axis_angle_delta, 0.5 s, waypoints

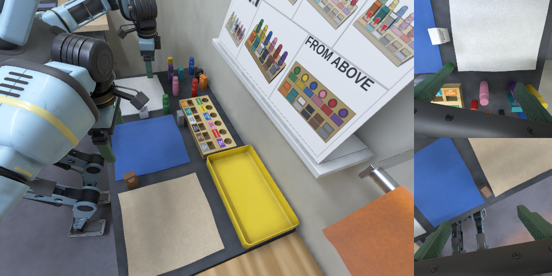R 409 -209 1025, 0 0 -100, 0 -100 0, 110. L 464 209 959, 0 0 -100, 0 100 0, 110. Base. Camera 561 -559 1440, 13 63 -77, 99 -11 9

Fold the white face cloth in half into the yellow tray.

right position: -0.1 0.0 0.0; rotation: 0.42 -0.91 -0.06 0.1
left position: -0.1 0.0 0.0; rotation: 0.98 0.15 -0.11 0.1
base: 2.9 0.4 12.4
